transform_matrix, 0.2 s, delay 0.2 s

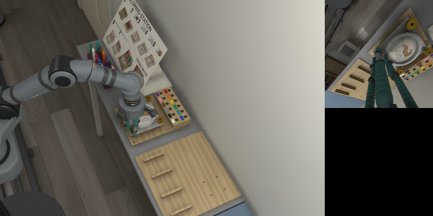R 604 -49 919, 0 0 -100, 5 100 0, 28. Base. Camera 299 -895 2295, 27 53 -81, 91 -41 4
matrix: -0.999 0.051 -0.002 0.604 0.051 0.999 0.003 -0.049 0.002 0.003 -1.000 0.919; gripper: 0.028
base: 0.000 0.000 0.000

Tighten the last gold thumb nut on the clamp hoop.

matrix: -0.610 -0.793 -0.003 0.604 -0.793 0.610 -0.001 -0.050 0.003 0.001 -1.000 0.920; gripper: 0.039
